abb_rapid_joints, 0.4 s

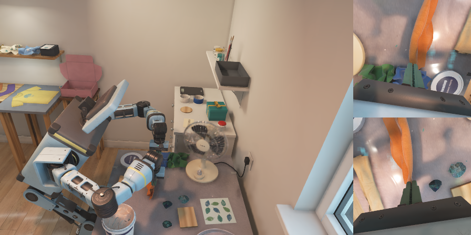R joints 128 40 -84 101 -82 89 -29, 534 -156 103, -1 17 -99, 100 0 -1, 2. L joints 129 23 -85 92 -83 87 -21, 539 42 103, -1 -18 -98, -100 1 0, 2. Torso joints 267. Base. Camera 631 -1145 1129, 0 86 -52, 100 3 6
T_ROB_R: MoveAbsJ [128.2,40.1,-84.0,100.7,-81.6,88.7,-28.6], vmax, fine, tool0;
T_ROB_R: g_MoveTo 2.4;
T_ROB_L: MoveAbsJ [128.6,22.8,-84.7,91.9,-83.1,86.9,-21.2], vmax, fine, tool0;
T_ROB_L: g_MoveTo 2.1;
Set_torso [266.7];
Set_base [0.0,0.0,0.0];

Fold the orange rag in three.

T_ROB_R: MoveAbsJ [129.6,39.5,-85.3,100.4,-80.7,87.9,-28.6], vmax, fine, tool0;
T_ROB_R: g_MoveTo 3.3;
T_ROB_L: MoveAbsJ [129.3,23.3,-85.0,92.3,-82.8,87.4,-21.0], vmax, fine, tool0;
T_ROB_L: g_MoveTo 3.0;
Set_torso [265.3];
Set_base [0.2,0.0,0.0];
